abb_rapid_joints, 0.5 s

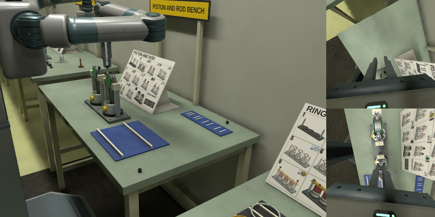R joints 91 25 -79 131 97 -98 -150, 415 -63 268, 0 0 -100, 97 -23 0, 12. L joints 115 66 -102 117 104 -95 123, 499 384 326, 0 -1 -100, 96 -29 0, 26. Torso joints 802. Base. Camera -128 -1360 604, 52 77 -38, 83 -56 1
T_ROB_R: MoveAbsJ [90.5,25.4,-79.2,131.1,97.2,-98.1,-150.5], vmax, fine, tool0;
T_ROB_R: g_MoveTo 12.2;
T_ROB_L: MoveAbsJ [115.2,66.4,-102.0,116.7,104.0,-95.2,123.2], vmax, fine, tool0;
T_ROB_L: g_MoveTo 26.0;
Set_torso [802.1];
Set_base [0.0,0.0,0.0];

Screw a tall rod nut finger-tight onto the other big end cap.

T_ROB_R: MoveAbsJ [90.2,25.3,-79.4,131.0,96.7,-97.9,-150.5], vmax, fine, tool0;
T_ROB_R: g_MoveTo 0.0;
T_ROB_L: MoveAbsJ [115.3,66.4,-102.0,116.7,104.0,-95.2,123.2], vmax, fine, tool0;
Set_base [0.1,-0.1,0.0];
